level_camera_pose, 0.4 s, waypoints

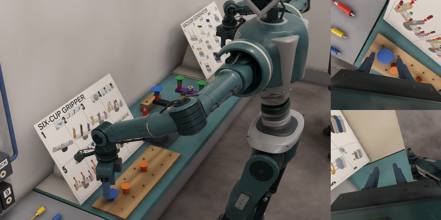R 288 855 2000, 1 100 0, 79 0 -61, 39. L -183 968 1159, 1 100 0, 11 0 99, 60. Base. Camera 1027, 0 50 86, 100 0 0
R572714750501600500579500439039 L454742540501600500511500599060 B500500500

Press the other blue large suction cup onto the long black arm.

L454748539501600500510500599060
